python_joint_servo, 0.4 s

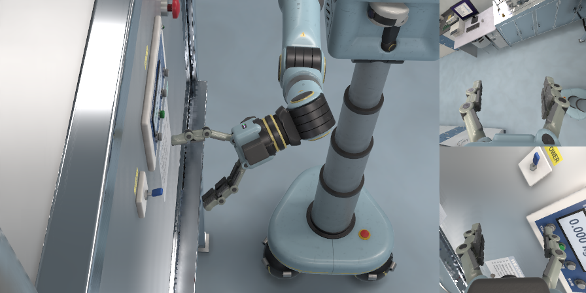R joints 91 3 39 -62 -83 -10, 707 -474 1651, 35 -89 -29, -45 -43 79, 104. L joints 56 120 115 -69 96 -1, 254 496 1680, 65 21 -73, -14 -91 -39, 104. Torso joints 703. Camera 1312 -396 2590, -58 -2 -82, -4 100 0
right.servo_j([1.580, 0.045, 0.678, -1.081, -1.454, -0.170])
right.gripper.move(0.104)
left.servo_j([0.983, 2.090, 2.005, -1.198, 1.678, -0.015])
left.gripper.move(0.104)
torso.move(0.703)

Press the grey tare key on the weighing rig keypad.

right.servo_j([1.450, -0.034, 0.855, -1.010, -1.636, -0.206])
left.servo_j([0.981, 2.095, 2.007, -1.195, 1.673, -0.013])
